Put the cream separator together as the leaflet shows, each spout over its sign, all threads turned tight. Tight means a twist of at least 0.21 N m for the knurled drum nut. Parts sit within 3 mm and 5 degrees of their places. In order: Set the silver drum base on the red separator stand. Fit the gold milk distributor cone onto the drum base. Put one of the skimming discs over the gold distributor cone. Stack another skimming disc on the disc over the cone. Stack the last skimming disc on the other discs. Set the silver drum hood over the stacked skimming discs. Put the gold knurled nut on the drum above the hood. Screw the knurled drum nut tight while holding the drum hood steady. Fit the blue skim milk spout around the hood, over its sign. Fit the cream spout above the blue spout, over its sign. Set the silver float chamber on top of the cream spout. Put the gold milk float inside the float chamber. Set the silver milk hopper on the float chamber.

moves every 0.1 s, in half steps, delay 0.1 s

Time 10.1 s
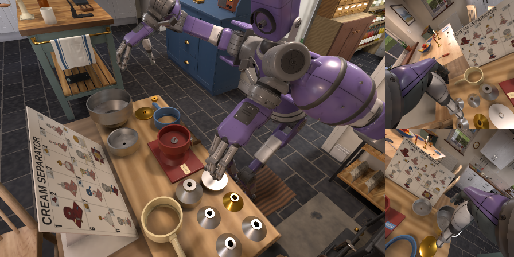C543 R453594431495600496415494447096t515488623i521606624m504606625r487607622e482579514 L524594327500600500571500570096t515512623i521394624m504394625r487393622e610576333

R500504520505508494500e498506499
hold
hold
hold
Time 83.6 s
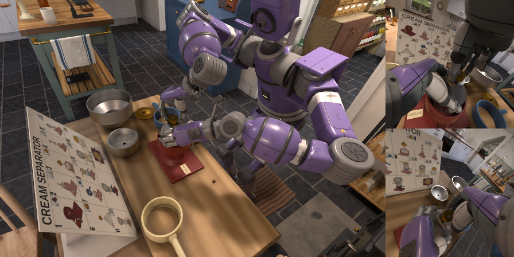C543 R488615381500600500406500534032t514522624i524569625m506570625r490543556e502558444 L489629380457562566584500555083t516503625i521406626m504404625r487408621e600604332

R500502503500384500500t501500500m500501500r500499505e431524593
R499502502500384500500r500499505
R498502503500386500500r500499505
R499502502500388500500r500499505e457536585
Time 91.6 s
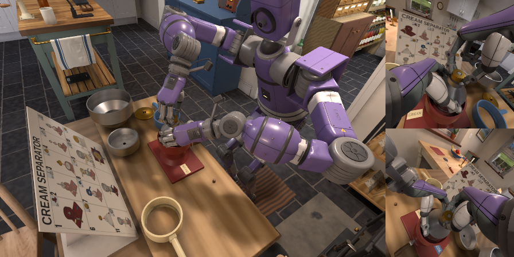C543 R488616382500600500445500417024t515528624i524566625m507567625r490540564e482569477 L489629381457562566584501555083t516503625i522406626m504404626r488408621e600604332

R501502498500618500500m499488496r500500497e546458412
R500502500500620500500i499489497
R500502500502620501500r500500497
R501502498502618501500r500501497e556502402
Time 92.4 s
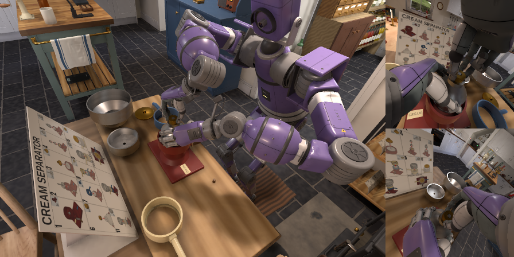C543 R488616381500600500422500563023t515528624i524565625m506566625r490541558e501564442 L489629380457562566584501555083t515503625i522406626m504404626r488408621e600604332

R500502500502574501500e568494446
R499502502500566500500t502519494i499492497m500491496r500501499e564500451
R498500499497544500500t501508498i499496499m500496499e545502466
R498500499497514500500t499500500i500501500m500501500r500500501
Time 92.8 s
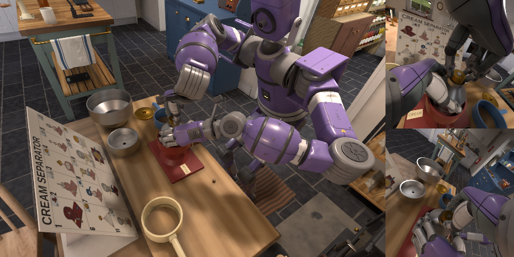C543 R488616381500600501465499594023t515527624i524565625m506566625r490542556e514564430 L489629381457562566584501554083t515503625i522406626m504404626r488408621e600604332

R499502502500466500500t500499500i500501500m500501500r500499501e482476524
R499502502501420498500t500499500i500502500m500502500e449464554
R500500500501394498500t500499500i500502500m500502500e425476574
R500498500498386499500t499498500i500503500m500505501e415492584
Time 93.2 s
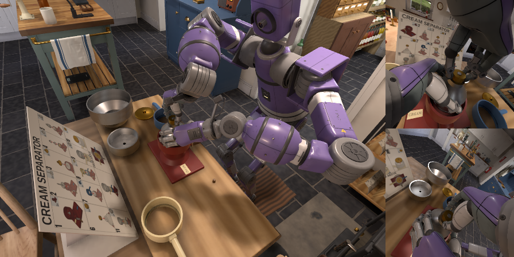C543 R488616382500600501436499577027t515525624i524567625m506567625r490542557e513560433 L489629380457562566584501555083t515503625i522406626m504404626r488408621e600604332

R500498500497386500500t500497500m500503500
R500500500497384500500
R500500500500386500500t500499500i500501500r500499504
R500502500501384498500i500501500r500499505e433528593
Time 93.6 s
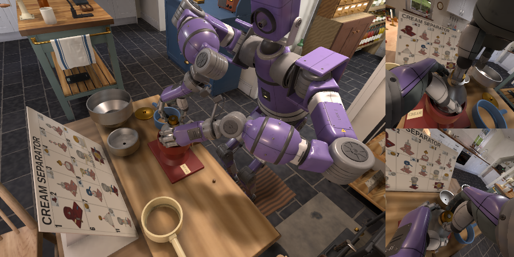C543 R488616381500600500400500506033t515522624i524570625m506571625r490542557e497558451 L489629380457562566584501555083t515503625i522406626m504404626r488408621e600604332

R499502502501386498500r500499506
R499502502500388500500r500500505
R499502502500388500500r500500504
R499502502500388500500t500501500e467548568
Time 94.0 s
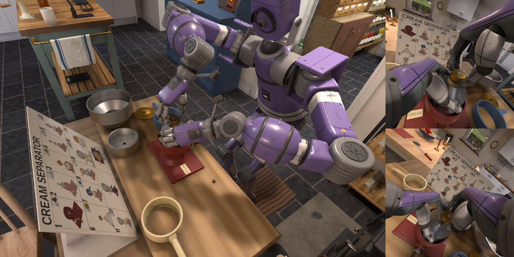C543 R489615381499600500428500431033t515522624i524571625m506571625r490540564e485564469 L489629380457562566584501555083t515503625i522406626m504404626r488408621e600604332

R497502500498416499500t500505500i500495500m500495500
R497502500500456497500
R498502499501486498500t500505500
Rt500499500i499500500
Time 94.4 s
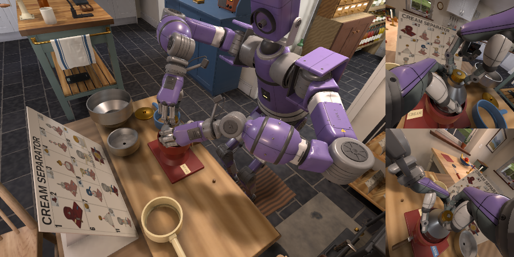C543 R488615382500600500469500405027t515525625i524567625m506567625r490540566e481572479 L489629380457562566584500555083t515503625i522406626m504404626r488408621e600604332

Rt501509498i499496499m500497499r500500499
Rt501518495i499492498m500493497r500500497
Rt502524492i499489497m500490496
R501502498501528498500r500500497
R501502498501570498500t501522493i498488497m500490496r500500497e518462469
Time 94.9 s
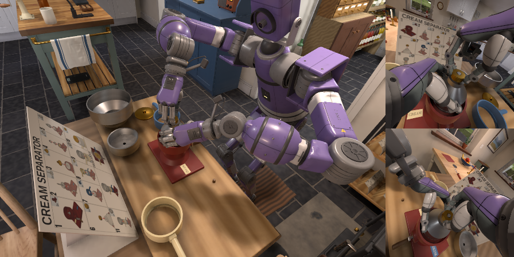C543 R488616382500600500468500405023t516528624i524566625m506566625r490541563e480572479 L489629380457562566584500555083t516503625i522406626m504404626r488408621e600604332

R501502498500602500500i498489497m499489496
R501502498499614502500t503521493r500500497
R500502500500618500500r500501497e547462408
R500502500500618500500
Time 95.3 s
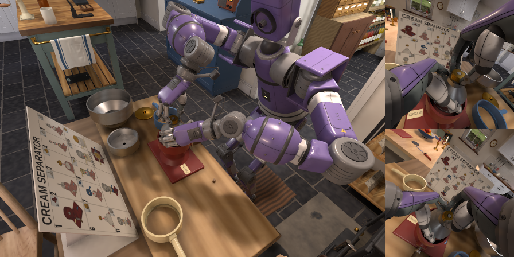C543 R489616381500600500414500449023t514528624i524565625m506566625r490541560e485564469 L489629380457562566584500555083t516503625i522406626m504404626r488408621e600604332

R498502499502618501500r500501497
R500502497502618501500e556504405
R501502498502618501500
R501502498502616501500t504522493r500501499
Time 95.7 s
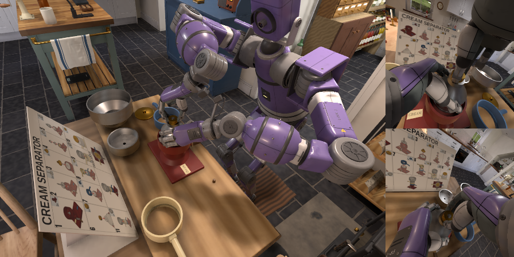C543 R488616381500600499405500530023t514528624i524565625m506566625r490542556e496562450 L489629380457562566584500555083t516503625i522406626m504404626r488408621e600604332

R500502500501606498500e562514427
R500502500501588498500e569494441
R500502500500572500500e567492450
R498502499499562502500t502517496i499492498m500492498e563502449
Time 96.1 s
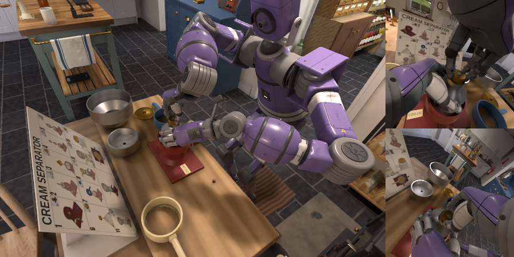C543 R489616381501600501447500585023t515528624i524565625m506566625r490543556e508564434 L489629381457562566584501554083t515503625i522406626m504404626r488408621e600604332

R498500499499536502500t501506499i500497500m500497500
R498500499500504500500t500499500i500501500m500501500
R499504502501456498500i500501500e476474529
R500504500500414500500t500499499i500502499m500502499e446460562
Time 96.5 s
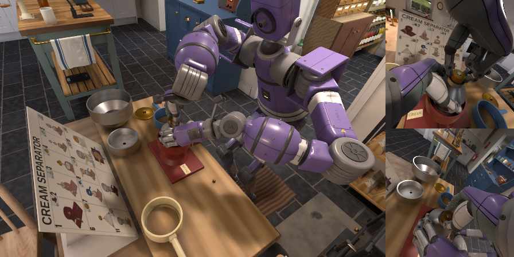C543 R488616381500600501463499593026t515526624i524566625m506567625r490543556e517564428 L489629380457562566584501555083t515503625i522406626m504404626r488408621e600604332

R500500500498390499500t500499500i500503500m500503500e420474580
R500498500498384499500t500498500i500503500m500505501e414494585
R498498499498384499500m500503500
R500500500498384499500t500498500m500501500r500499503
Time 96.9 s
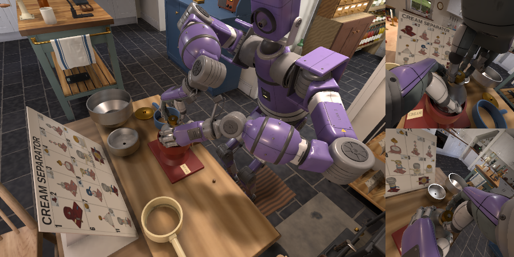C543 R488616381500600500409500542031t515524624i524570625m506570625r490543556e503559442 L489629380457562566584501555083t515503625i522406626m504404626r488408621e600604332

R502500501500384500500r500498506
R500500503500386500500r500498508e438526593
R499502502500384500500i499501500m501500501
R497502500500388500500r500500504
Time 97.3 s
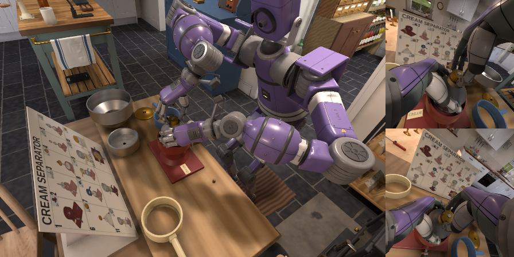C543 R489616381500600500408500461033t515523624i524570625m506570625r490541563e490560461 L489629380457562566584501555083t515503625i522406626m504404626r488408621e600604332

R497502500500388500500e461542578
R499502502501394498500t500501500i500499500m500498500r500500502
R497502500500424497500t500505500i500495500m500495500
R497502500500466497500m500495500
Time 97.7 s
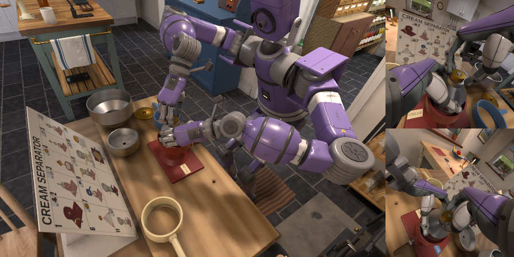C543 R488616382499600500461500408032t515523624i523570625m507570625r490541566e482569477 L489629380457562566584501555083t515503625i522406626m504404626r488408621e600604332

Ri500495500m500495500
Rt500499500i500498500m500499500
R500502500500534500500t501507498i500497499m500496498r500500499
R501504498500578500500t501516496i499493498m499492497r500500497e519462464
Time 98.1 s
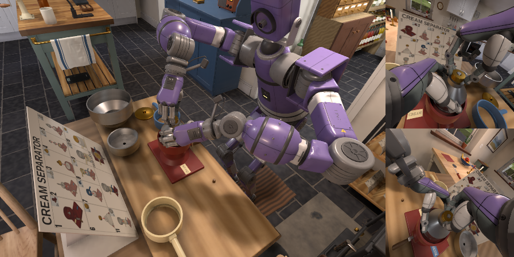C543 R488616382500600500467500406027t515525624i524567626m507567626r490540566e481572479 L489629381457562566584501555083t516503625i522406626m504404626r488408621e600604332

R502502497500606500500t502524493i499490497m499489495
R501500498500616500500t502521493m499488495r500500497e541452421
R498500499500620500500t503521493i499490497m500487495r500500497
R500500500500618500500e553476402
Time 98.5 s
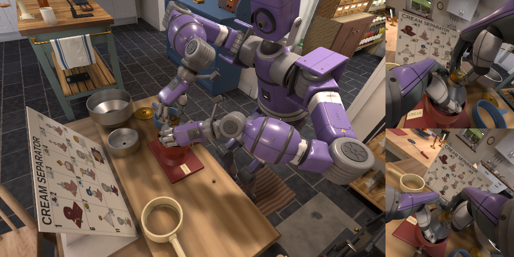C543 R488616381500600500412500453022t515528624i524565625m506566625r490541563e486564468 L489629381457562566584501554083t516503625i522406626m504404626r488408621e600604332

R500500500502618501500r500500497
R501500498502618501500r500501497
R501500498500618500500
R500502500500618500500r500501497e558524416
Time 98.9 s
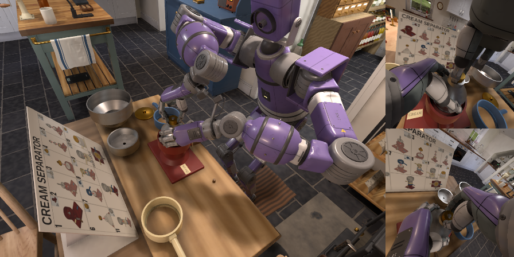C543 R488616381500600500406500534022t515528624i524565625m507566625r490541559e496562449 L489629380457562566584501555083t515503625i522406626m504404626r488408621e600604332

R500502500502602501500e565506429
R501502498502584501500e569494441 Lt500481502i498508501m501506499r500505501
R500502500500570500500r500501499e566494452
R498500499498558499500t501514496i498494498m499492497e558504459
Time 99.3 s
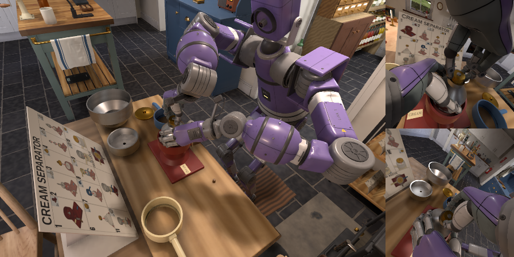C543 R489616381500600501449499586022t515528624i524564625m507566625r490542557e509564434 L489629380457562566584501554083t515504625i522407626m504404626r488408621e600604332

R500500497497532500500t500504500i500499500m500498500r500500501
R501500498499500502500t500499500i500501500m500501500r500499501
R502502501500466500500t500499500i500501500m500501500e481476526
R500502500501442498500t500499500i500502500m500502500e463472542
